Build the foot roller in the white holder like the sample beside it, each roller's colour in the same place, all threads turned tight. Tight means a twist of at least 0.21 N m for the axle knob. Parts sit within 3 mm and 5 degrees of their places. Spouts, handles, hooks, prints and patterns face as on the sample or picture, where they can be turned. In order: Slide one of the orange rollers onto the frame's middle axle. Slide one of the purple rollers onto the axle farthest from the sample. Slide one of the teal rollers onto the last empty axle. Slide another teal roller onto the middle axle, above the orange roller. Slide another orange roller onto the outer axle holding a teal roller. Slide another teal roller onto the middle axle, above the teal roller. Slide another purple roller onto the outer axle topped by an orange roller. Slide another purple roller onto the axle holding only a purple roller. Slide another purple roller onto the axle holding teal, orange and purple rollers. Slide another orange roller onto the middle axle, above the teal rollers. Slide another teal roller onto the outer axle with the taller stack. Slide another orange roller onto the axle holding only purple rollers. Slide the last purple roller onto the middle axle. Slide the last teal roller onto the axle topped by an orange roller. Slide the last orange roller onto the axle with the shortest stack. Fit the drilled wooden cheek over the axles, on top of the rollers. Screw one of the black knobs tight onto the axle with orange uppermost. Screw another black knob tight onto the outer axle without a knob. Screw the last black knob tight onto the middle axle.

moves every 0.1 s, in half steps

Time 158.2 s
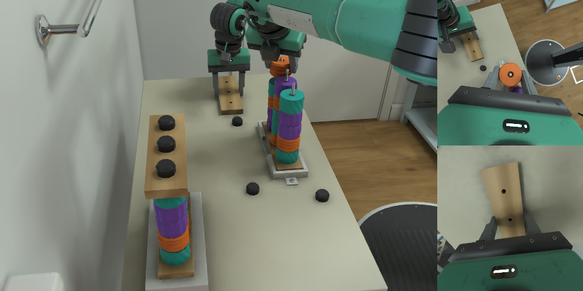C537 R503652519500600501400500492057e566565578 L531608469522585547591500458047e561545361

L502532500
L502522500
L502510500500500502517
hold
L502500500500500500500
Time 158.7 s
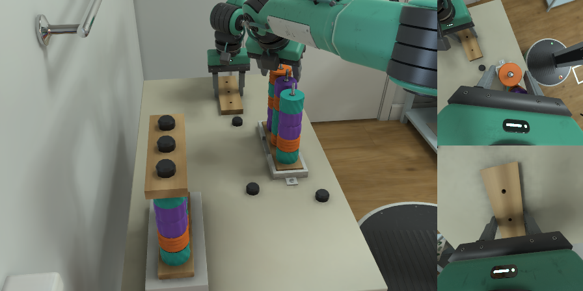C537 R503652519500600501400500492057e566565578 L531612469522585547591500458064e561547361

hold
L502496500
L502482500
R502496500 L500466498498496500500
R502484500 L489446488491490504500
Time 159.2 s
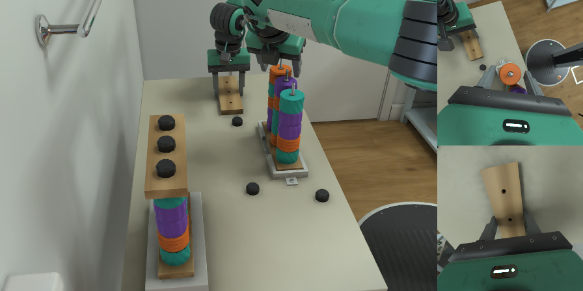C537 R503652519501600501400501492057e566565578 L531608469521586547591500460064e561546361

R503466495 L473432474485484508500
R507440480 L448434457480480509500e516442508
R513422462 L430446441477478508500e514448513
R515416445 L418462434475476506500e508462517
R519418436 L414472428475476506500e503472520
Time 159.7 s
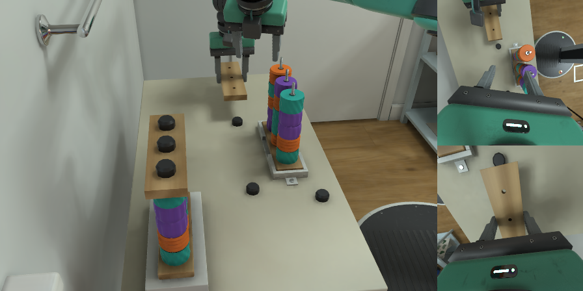C537 R505635510500600501400500492057e566558577 L515594455508594532597500478064e565533363

R522420431 L413478429475476506500e498478527
R522420429 L412478427475476506500e494482532
R525424426 L413480429474476504500e487490540
R524428422 L413482429474476502500e483496547
R524432420 L415484432476478502500e478502555
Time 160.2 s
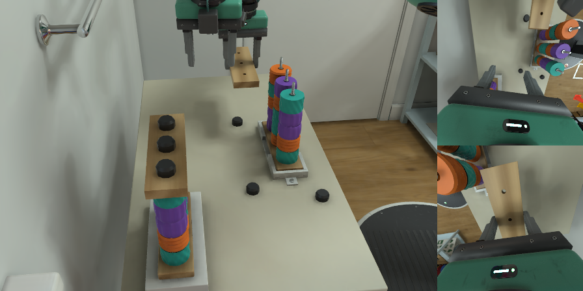C537 R510616491500600501400500492057e563547567 L491589437501599511600500499064e564528370

R524436420500498500500 L423486437478480501500e477508557
R525436416 L442490450482484500500
R529440415e490466434 L463494468488490501500
R527442415 L484496485494496501500
R524448422 L497498497496498501500
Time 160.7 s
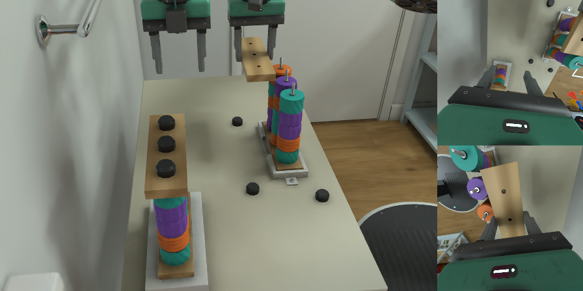C537 R516601469500600501400500491057e560538551 L480587427500600500600500509064e561529379

R521462441
R513476462
R506486484
hold
hold
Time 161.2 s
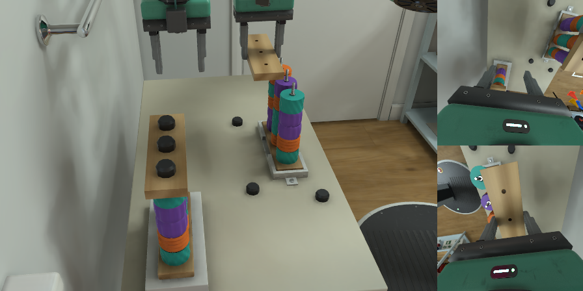C537 R518596462500600501400500491057e560536543 L480588427500600499600500510064e561529380

R502498501
hold
hold
R523498492
R543498483
R558496476
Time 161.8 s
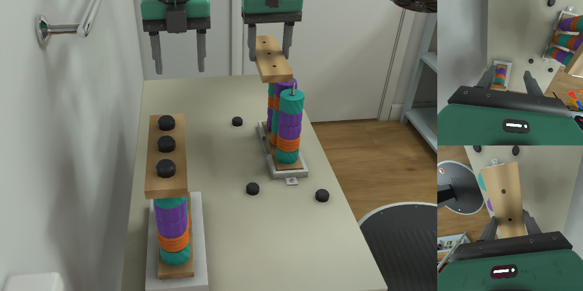C537 R523597459500600501400500491057e560535543 L480588427500600499600500510064e561529380

R560498475
R547502480
R528506489 L502498500
R512508497
R504512501
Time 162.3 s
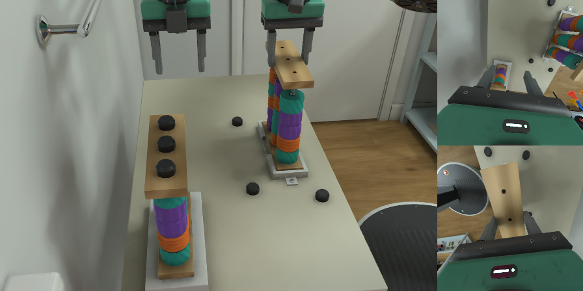C537 R531598455500600501400500491057e560534542 L480588427500600499600500510064e561529380

R502512501
R504510501
hold
R502500501
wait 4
L503498503
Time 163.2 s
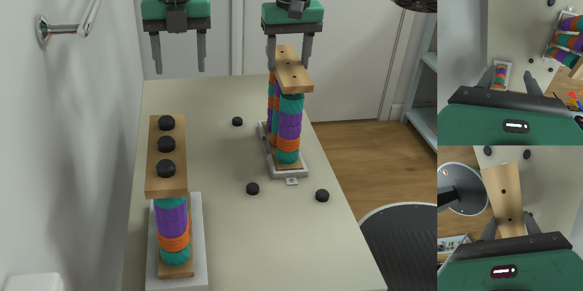C537 R531601456500600501400500491057e560535542 L480588427500600499600500510064e561529380

R502496501
hold
hold
R502498501
R502500501
R502508501
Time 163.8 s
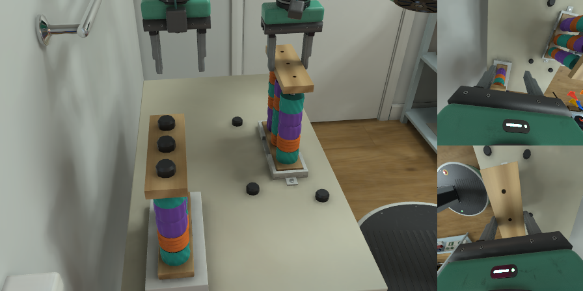C537 R531601456500600501400500491057e560535542 L480588427500600499600500510064e561529380

R502516501
R502522501e498506499
R502522501e498506499
R502514501e498506499
R502506501500500500515e496510499
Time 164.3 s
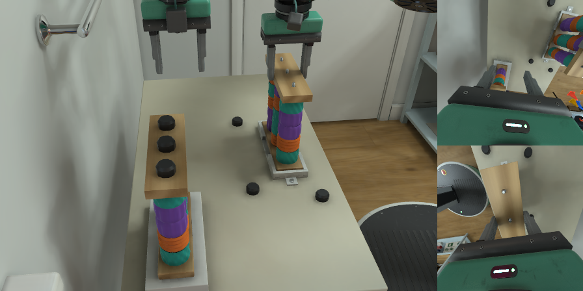C537 R531606456500600501400500491057e559537542 L480588427500600499600500510064e560529380

hold
hold
hold
hold
hold
hold
